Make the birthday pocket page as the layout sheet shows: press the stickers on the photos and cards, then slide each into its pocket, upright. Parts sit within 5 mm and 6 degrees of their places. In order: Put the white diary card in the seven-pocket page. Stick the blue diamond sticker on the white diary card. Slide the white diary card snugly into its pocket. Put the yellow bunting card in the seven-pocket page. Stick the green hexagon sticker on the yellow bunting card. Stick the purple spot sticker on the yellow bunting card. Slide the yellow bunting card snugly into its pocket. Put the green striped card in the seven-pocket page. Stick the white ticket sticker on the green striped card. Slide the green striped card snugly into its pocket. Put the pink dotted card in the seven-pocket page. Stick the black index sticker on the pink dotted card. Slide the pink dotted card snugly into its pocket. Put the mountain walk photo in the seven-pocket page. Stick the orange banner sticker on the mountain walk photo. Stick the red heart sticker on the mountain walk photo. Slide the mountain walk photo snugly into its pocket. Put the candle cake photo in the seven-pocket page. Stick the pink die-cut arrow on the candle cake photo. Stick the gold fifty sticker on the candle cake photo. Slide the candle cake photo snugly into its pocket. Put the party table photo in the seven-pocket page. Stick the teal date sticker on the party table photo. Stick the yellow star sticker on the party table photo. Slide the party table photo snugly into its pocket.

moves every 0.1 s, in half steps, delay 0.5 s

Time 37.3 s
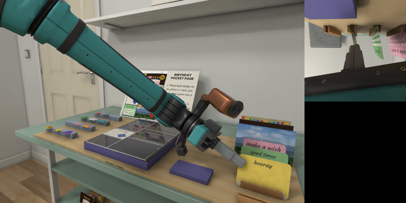C511 R557556354573543446549523584000

R398444575473486534500
R391462585470484537500
R390474592471484539500
R393484599469486540500
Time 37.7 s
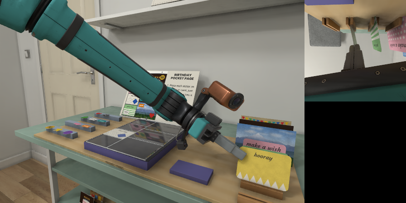C511 R557551356573543447548524584000

R396492607469486540500
R398500610469486540500
R399502614469484540500
R399504614470484541500
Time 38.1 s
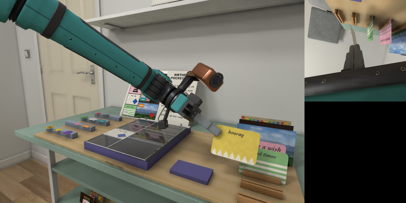C511 R543541367569547446537541583000

R400504616470484541500
R402504615470486541500
R402504615469486540500
R402504615469486540500
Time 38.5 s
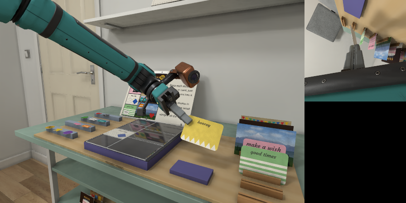C511 R528540383564552443520561577000

R400504616469484540500
R400502616469484540500
R399502614467486540500
R401502613467486540500
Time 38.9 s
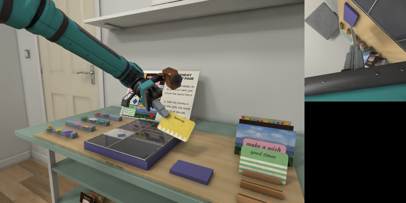C511 R512540400557555439499574567000

R403504612469486540500
R405512607472486536500
R409522596476488530500
R424530575483492521500
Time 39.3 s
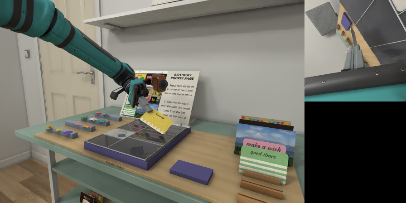C511 R498541418551556435478582553000

R444534551
R466526526496500506500
hold
hold
